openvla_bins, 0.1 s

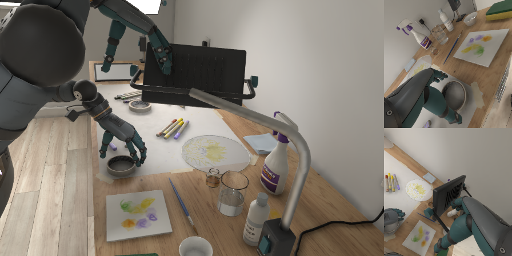R -115 -126 591, -8 87 48, 95 -8 30, 96, tips 15 -12 123, 21 106 124, 4 106 125, -13 107 122, -28 104 102. L -213 91 868, -8 87 48, -97 -17 15, 96, tips 16 10 123, 21 -105 124, 4 -108 124, -13 -107 121, -28 -106 101. Camera 1292, 8 -87 -48

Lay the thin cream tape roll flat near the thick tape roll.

128 128 128 128 128 128 255 128 128 128 128 128 128 128 128 128 128 128 128 128 128 128 128 133 130 128 128 128 255 128 128 128 128 128 128 128 128 128 128 128 128 128 128 128
